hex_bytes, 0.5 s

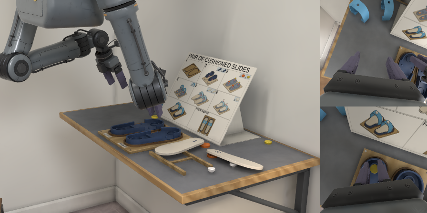R -12 494 1714, 22 89 41, 88 0 -48, 25. L -169 409 1845, 33 90 29, 67 0 -75, 76. Base. Camera 1361, 0 26 96, 100 -1 0

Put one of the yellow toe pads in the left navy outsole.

7DC7EB84E8078017F3C7C800800800800800800309800800800
